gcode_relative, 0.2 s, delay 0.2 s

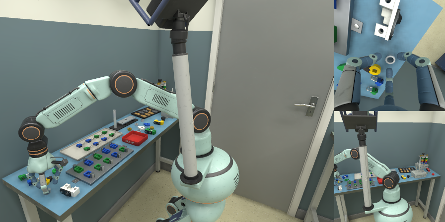R 388 490 33, 0 0 -100, 10 99 0, 42, tips 0 -29 147, 25 14 147, -25 14 147. Base. Camera -297 813 597, 42 -83 -36, -89 -46 3

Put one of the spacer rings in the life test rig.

G91 G1 X0.0 Y-0.1 Z-2.2 A0.0 B0.0 C0.0 S42.1
